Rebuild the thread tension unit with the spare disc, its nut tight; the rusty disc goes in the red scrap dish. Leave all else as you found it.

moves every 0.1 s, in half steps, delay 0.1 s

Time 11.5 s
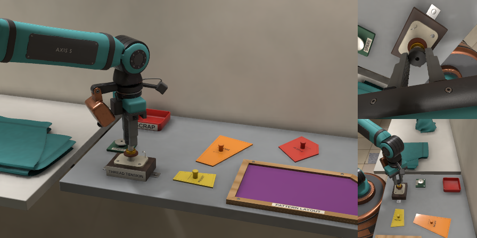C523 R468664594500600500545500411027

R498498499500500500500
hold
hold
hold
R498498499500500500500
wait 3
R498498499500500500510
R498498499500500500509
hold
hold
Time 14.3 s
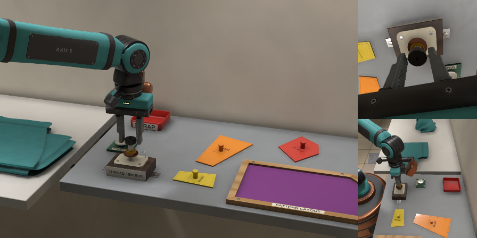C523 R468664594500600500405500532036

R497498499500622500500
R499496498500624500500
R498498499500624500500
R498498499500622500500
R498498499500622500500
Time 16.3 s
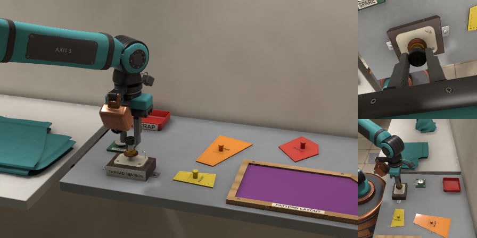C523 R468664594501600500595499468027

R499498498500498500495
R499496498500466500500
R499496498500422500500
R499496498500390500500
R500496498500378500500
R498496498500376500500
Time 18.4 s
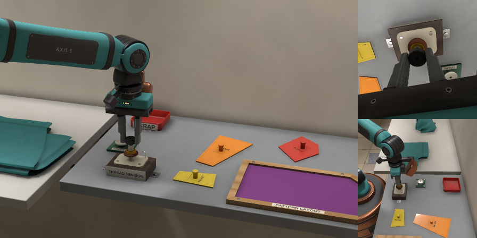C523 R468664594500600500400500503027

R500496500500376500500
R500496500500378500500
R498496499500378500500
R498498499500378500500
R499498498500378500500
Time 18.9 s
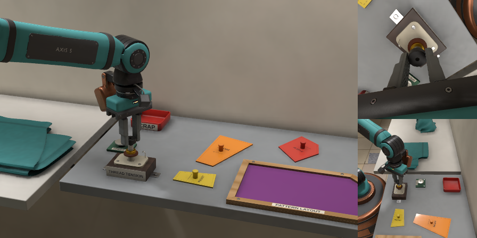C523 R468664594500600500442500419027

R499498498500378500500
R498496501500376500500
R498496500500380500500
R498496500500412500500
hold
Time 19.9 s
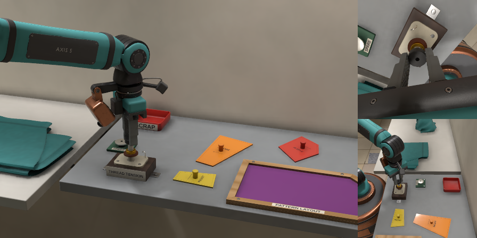C523 R468664594500600500545500411027

hold
hold
R499498497501504498500
R499498497501536498500
R498498499500578500500
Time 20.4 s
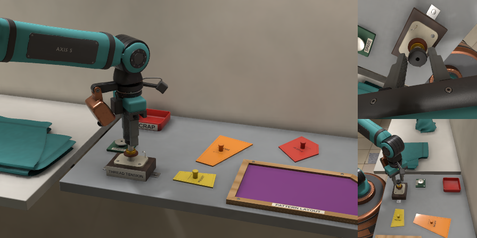C523 R468664594500600500544500410036

R498498499500610500500
R498498499500620500500
R498498498502622500500
R498498498502624500500
R497498499502624499500
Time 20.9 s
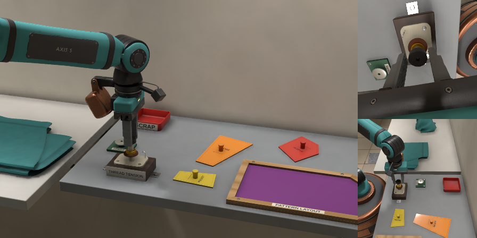C523 R468664594500600500459500409036

R497498499500622500500
R499496498500622500500
R498496499500622500500
R499498497501624498500
R499498498502624499500
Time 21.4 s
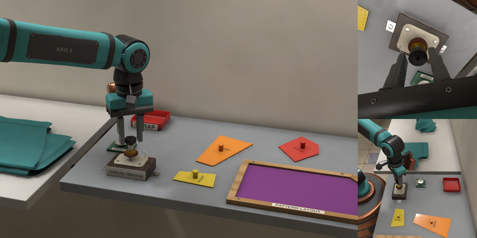C523 R468664594500600500401500484036

R498498498502622500500
R498496498502622500500
R497498499500622500500
R497498499500622500500
R497498500500622500500
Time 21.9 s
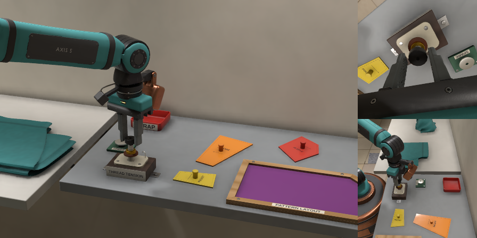C523 R468664594500600500425500566036

R498498499500624500500
R498496499500624500500
R498498499500622500500
R498498500500622500500
R498498498500622500500
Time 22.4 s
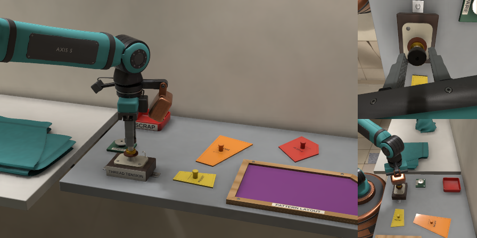C523 R468664594500600500523500597036

R497496499500624500500
R497496499500622500500
R499498498500622500500
R498498499500622500500
R499498497500624500500
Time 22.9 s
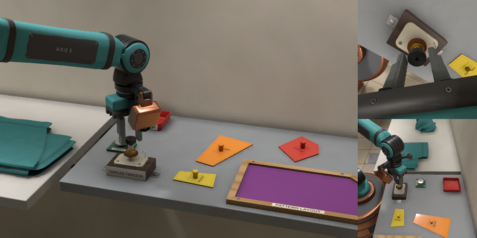C523 R468664594500600500590500544036

R498498499500620500500
R498498498500588500500
hold
R498498499500512500500
R497498499500502500487
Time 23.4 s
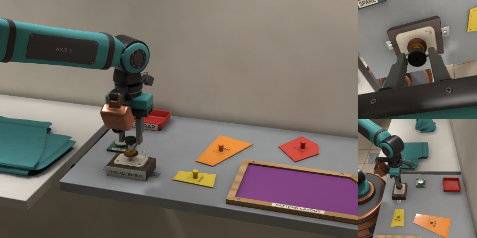C523 R468664594500600500595500468036

hold
hold
hold
R499496498500496500494
R499496498500464500500
R499496498500422500500
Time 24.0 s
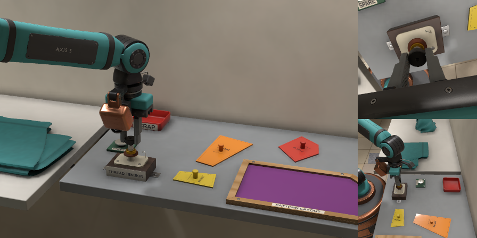C523 R468664594500600500595500469027

R499496498500390500500
R500496498500378500500
R500496498500376500500
R499496498500376500500
R499496497500378500500
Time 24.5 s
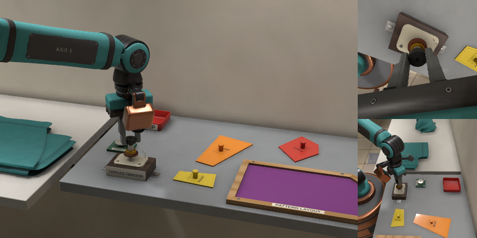C523 R468664594500600500585500553027

R498496499500376500500
R499496498500376500500
R499496498500376500500
R499496498499378498500
R500496498500378498500
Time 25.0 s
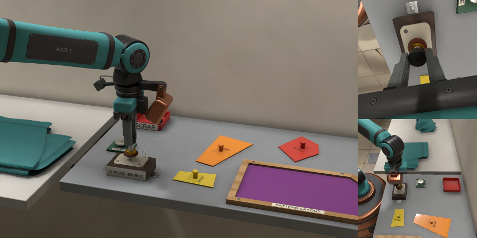C523 R468664594500600500503500600027

R500496500500376500500
R500496500500376500500
R500496500500376500500
R500496500500378500500
R500496500500378500500
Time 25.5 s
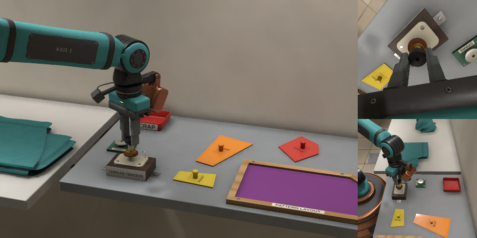C523 R468664594500600500418500558027

R500496500500378500500
R500496500500376500500
R500496500500376500500
R500496500500378500500
R500496500500378500500
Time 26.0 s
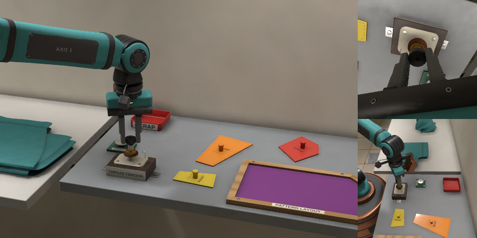C523 R468664594500600500404500473027

R498496499500378500500
R498496499500376500500
R499496498500376500500
R497496499500376500500
R498496501500378500500
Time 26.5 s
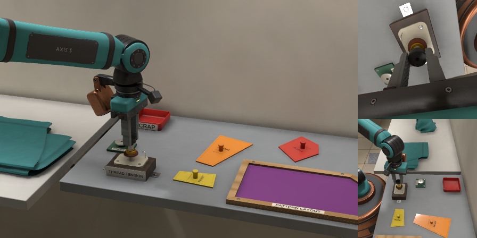C523 R468664594500600500469500405027

R498496500500380500500
R498496500500412500500
hold
hold
R498496499500498500500
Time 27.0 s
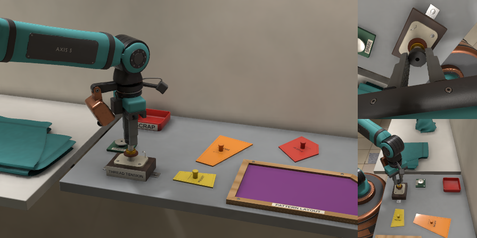C523 R468664594500600500544500410027

hold
hold
R498496499500500500510
R498496499500500500509
hold
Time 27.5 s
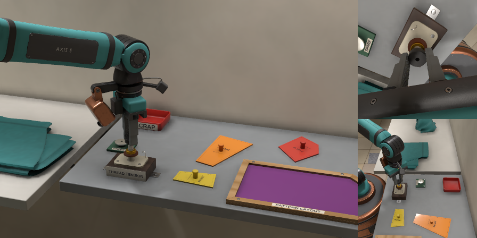C523 R468664594500600500545500411037

hold
R498498499500504500500
R498498499500536500500
R499498497500578500500
R499498497501610498500
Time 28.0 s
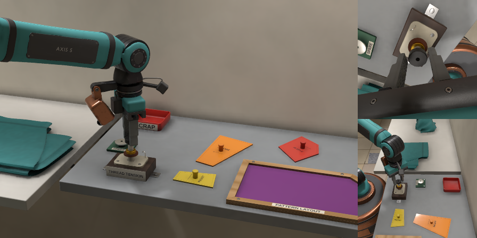C523 R468664594500600500525500403036

R499498498501620498500
R498498500500622500500
R498498498502622500500
R497498499502622499500
R496496498502622499500
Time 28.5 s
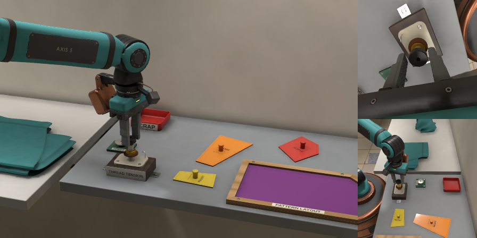C523 R468664594500600500434500424036

R499496498500624500500
R498498499502624501500
R498498499502624501500
R498498499500622500500
R498498498500622500500
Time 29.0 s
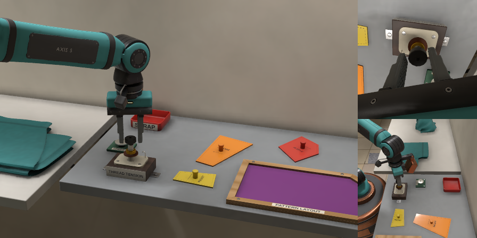C523 R468664594500600500401500513036

R498498498500622498500
R497498499501622497500
R497496499502622499500
R499498498500622500500
R498498499500624500500
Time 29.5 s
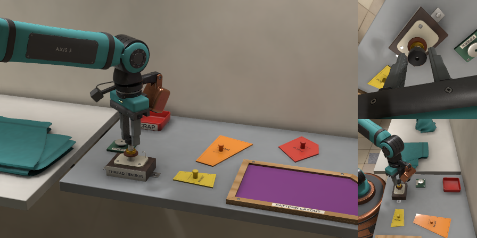C523 R468664594500600500447500585036

R498498499500624500500
R498496499500622500500
R498496498500622500500
R498498498500622500500
R497498499500624500500
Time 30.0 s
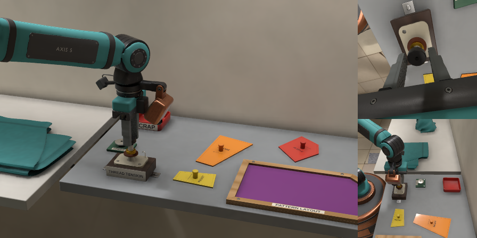C523 R468664594500600500541500591036

R497498499500622500500
R499498498500622500500
R498498499500622500500
R498498499500624500500
R498498499500620500500
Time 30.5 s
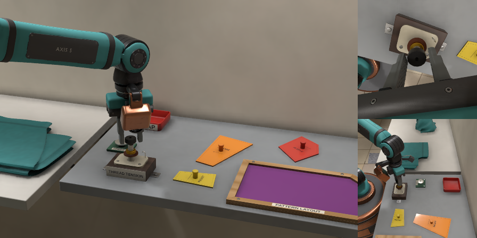C523 R468664594500600500600500507036

R498498498500588500500
hold
R498496499500514500500
R497496499500502500486
hold
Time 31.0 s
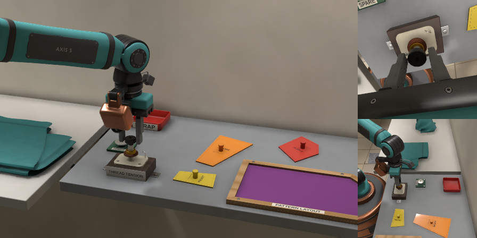C523 R468664594500600500595500468027

hold
hold
R499498498500496500494
R499498498500464500500
R499498498500422500500
R499498498500390500500
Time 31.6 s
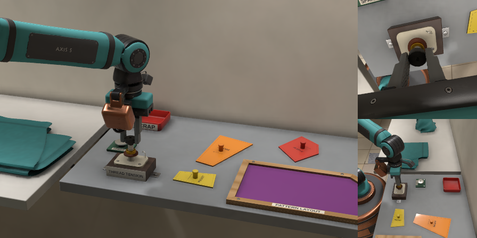C523 R468664594500600500599500488027

R500498498500378500500
R500498498500376500500
R499498498500376500500
R499498497500376500500
R498498499500376500500
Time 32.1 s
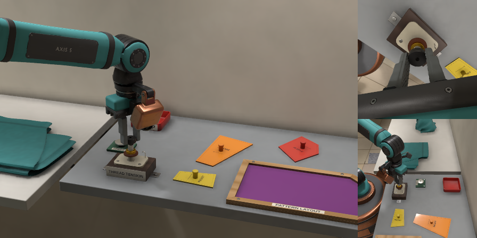C523 R468664594500600500573500569027

R499498498500376500500
R499498498500378500500
R499498498500378500500
R500498498500378500500
R500498500500376498500
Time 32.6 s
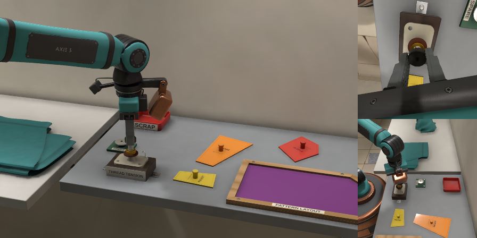C523 R468663594500600500483500599027

R500498500501376498500
R500498500500376500500
R500498500500378500500
R500498500500378500500
R500498500500378500500
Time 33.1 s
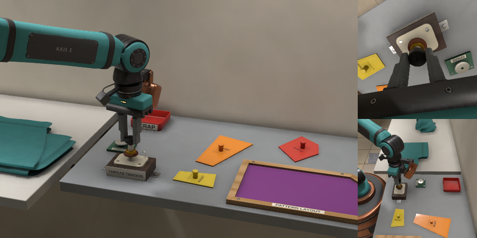C523 R468663594500600500405500532027

R500498500500378500500
R500498500500376498500
R500498500500376498500
R500498500500376500500
R498498499500378500500
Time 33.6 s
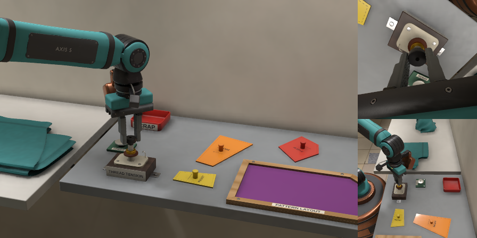C523 R468663594500600500421500438027

R498498499500378500500
R499498498500378500500
R497498499500378500500
R498498501500376500500
R498498500500380500500
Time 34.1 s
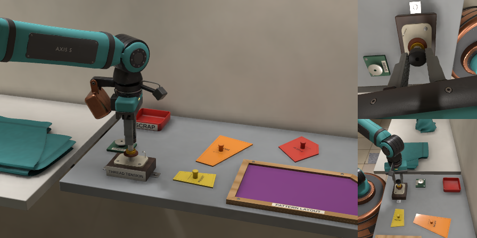C523 R468663594500600500507500400027

R498498500500412500500
R498498499500454500500
hold
hold
hold
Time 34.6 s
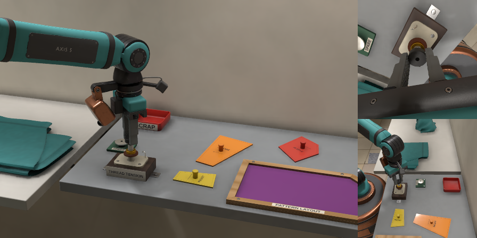C523 R468663594500600500545500411027

R498498499500500500510
R498498499500500500509
hold
hold
R499496497500518500500
R499498497501558498500
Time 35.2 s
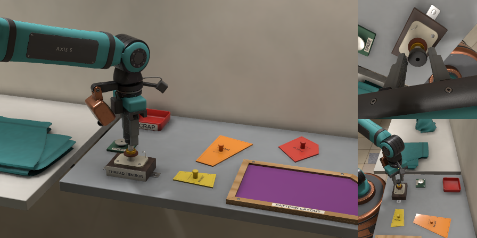C523 R468663594500600500545500411036

R498498499501596498500
R496498499500616500500
R498496500500622500500
R498498498502622500500
R498498498502622500500
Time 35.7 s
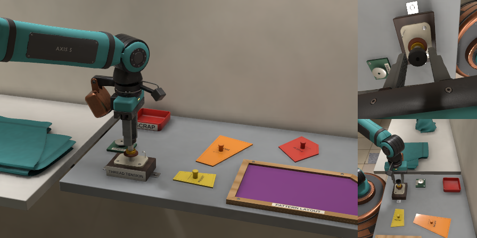C523 R468663594500600500468500405036

R497498497502622499500
R499498498500624500500
R499498499500624500500
R498496499502624501500
R498496499503622499500
